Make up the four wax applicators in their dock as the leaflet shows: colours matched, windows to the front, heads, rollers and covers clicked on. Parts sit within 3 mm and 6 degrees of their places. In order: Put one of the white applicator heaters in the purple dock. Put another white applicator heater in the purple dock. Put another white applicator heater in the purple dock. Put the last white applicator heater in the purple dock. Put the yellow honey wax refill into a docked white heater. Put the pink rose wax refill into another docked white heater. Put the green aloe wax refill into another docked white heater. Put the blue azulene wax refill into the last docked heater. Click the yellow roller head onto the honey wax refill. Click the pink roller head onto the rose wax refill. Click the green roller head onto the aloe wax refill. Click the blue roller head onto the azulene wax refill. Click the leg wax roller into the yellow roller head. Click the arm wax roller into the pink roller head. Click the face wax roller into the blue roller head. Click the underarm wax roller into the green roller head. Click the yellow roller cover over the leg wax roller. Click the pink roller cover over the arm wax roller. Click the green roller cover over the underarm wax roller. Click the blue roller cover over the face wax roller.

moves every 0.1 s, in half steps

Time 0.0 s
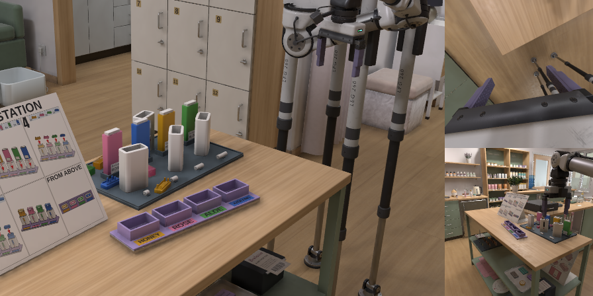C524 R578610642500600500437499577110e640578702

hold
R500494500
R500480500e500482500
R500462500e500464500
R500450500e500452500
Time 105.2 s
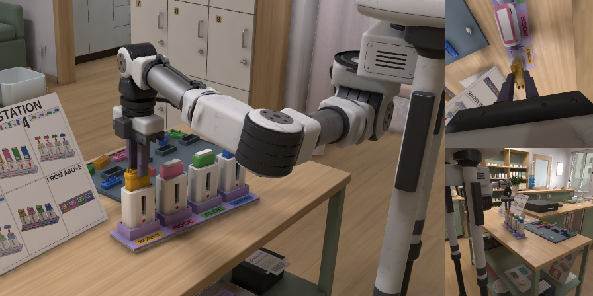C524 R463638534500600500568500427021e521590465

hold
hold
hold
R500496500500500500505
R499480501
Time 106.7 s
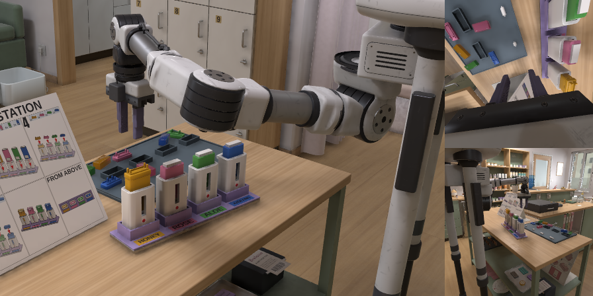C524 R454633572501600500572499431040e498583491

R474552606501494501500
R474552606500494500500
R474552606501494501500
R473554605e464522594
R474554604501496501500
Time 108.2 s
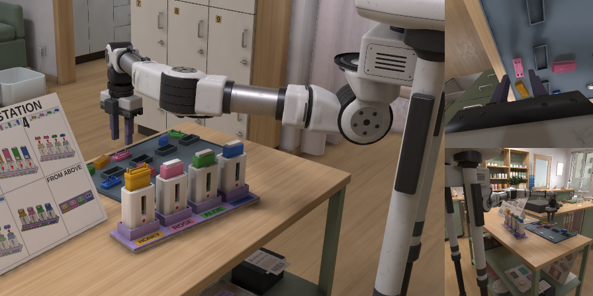C524 R440661629500600500579500438040e483598550

hold
R500514500501504499500
R500528500501508499500
R500542500500508500500
R499544501
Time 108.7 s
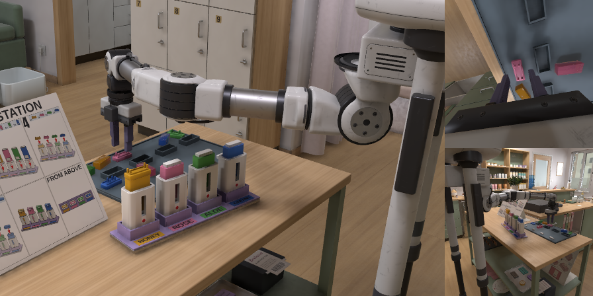C524 R440667629500600500576500435040e483601549

R500540503500502500500
R500532500
R500522500
R500512500
hold
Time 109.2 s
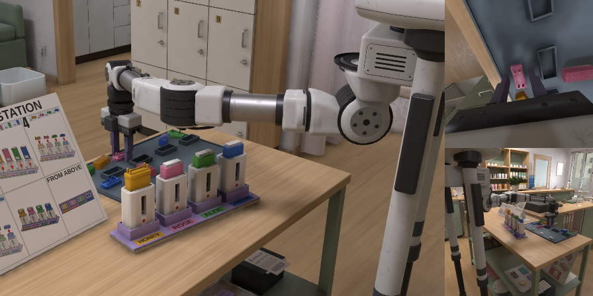C524 R440673629501600500576500435040e483605550

R500502500
R500500500500500500460
hold
R500500500
hold
hold
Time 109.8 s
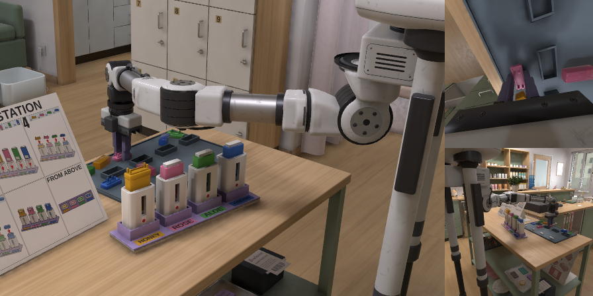C524 R440673629501600500576500435021e483605550

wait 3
R503482497
R507462490e498472482
R518436473500502500500
R531424452
R546428430500504500500
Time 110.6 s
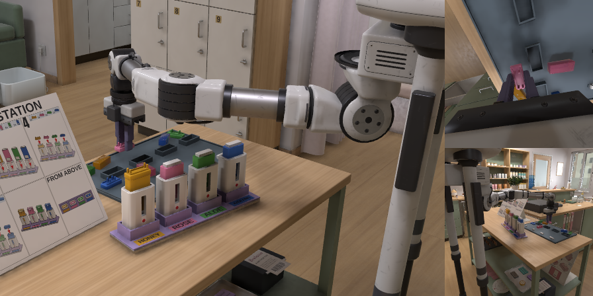C524 R442665626500600500575500434021e482599542

R556438417e504462398
R561448412499504499500e513464392
R561454409499504499500e520466394
R562458407500506497500e526472396
R562460407e531474399
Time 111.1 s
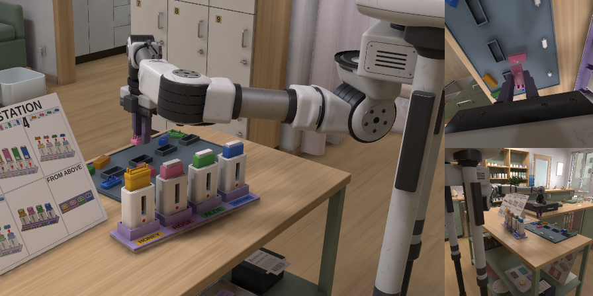C524 R458650602500600500573501431021e486590516

R562458407499504499500e537476402
R562458407499504499500e543478405
R562458407499506499500e548480407
R562458407e555480409
R564458406499504499500e563480410
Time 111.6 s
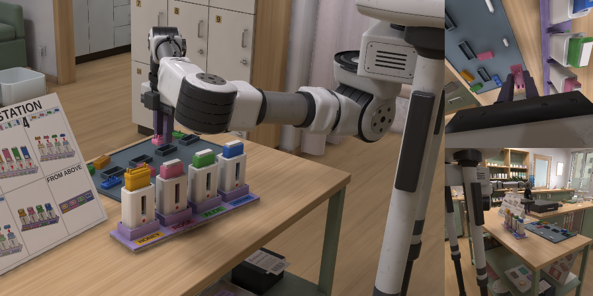C524 R471640582500600500570500429021e497585492

R562458407500504497500e567486414
R560460410500504497500e570490420
R556466417499504499500e568496427
R540484439499504499500e552500450
R524504464
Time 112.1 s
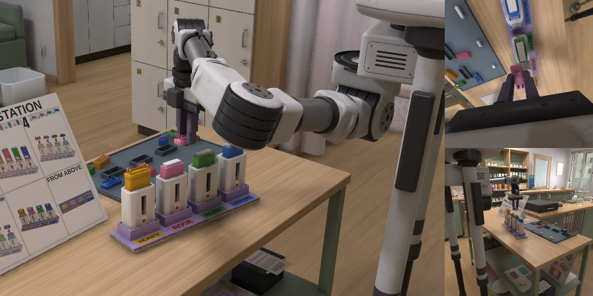C524 R487631559500600500568500426021e513583473

R510510484
hold
hold
hold
hold
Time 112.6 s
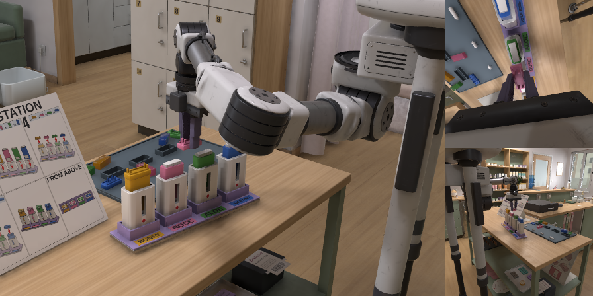C524 R488632557501600500567499426021e515584471

R494504497
R489506489
R480510480
R474510475
R470512473
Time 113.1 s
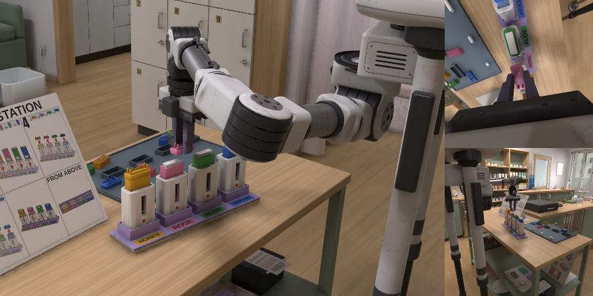C524 R484634553501600500567500426021e516586470

R471512472
R476510476499500501500
R483508483e507498496
R491510492
R497512497
